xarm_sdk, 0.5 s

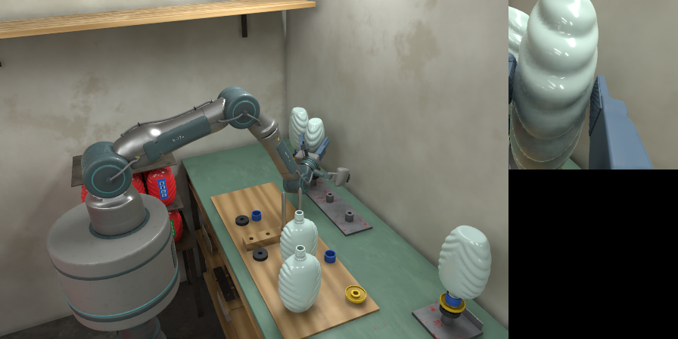R 822 172 219, 78 58 24, 61 -79 -5, 84. Base. Camera 103 -1009 867, 29 82 -49, 93 -36 -5
arm.set_servo_cartesian([821.6, 171.6, 219.2, -12.5, -75.5, -130.4])
arm.set_gripper_position(796)
base.move(0.0, 0.0, 0.0)

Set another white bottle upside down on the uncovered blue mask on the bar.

arm.set_servo_cartesian([821.6, 169.9, 307.8, -18.8, -76.3, -124.4])
base.move(0.1, 0.1, 0.0)
